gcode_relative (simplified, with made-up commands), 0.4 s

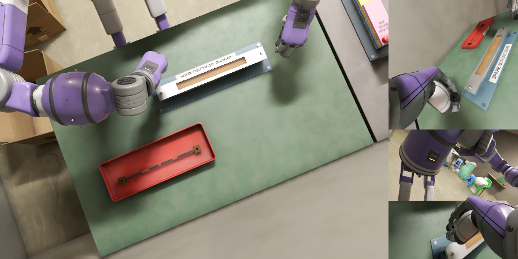R 390 -15 93, -1 0 -100, -72 70 0, 20, tips 15 29 124, 23 64 125, 6 65 126, -10 43 56. L 444 357 93, 0 0 -100, -87 49 0, 21, tips 15 -29 124, 23 -65 125, 6 -65 125, -10 -42 56. Base. Camera 649 -2 933, -8 4 -100, 38 92 1

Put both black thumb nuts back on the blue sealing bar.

T1 G91 G1 X22.4 Y0.3 Z0.4 A0.1 B0.0 C30.0 S5.2
T2 G91 G1 X-1.0 Y-18.0 Z-0.4 A-0.1 B0.2 C31.4 S6.0
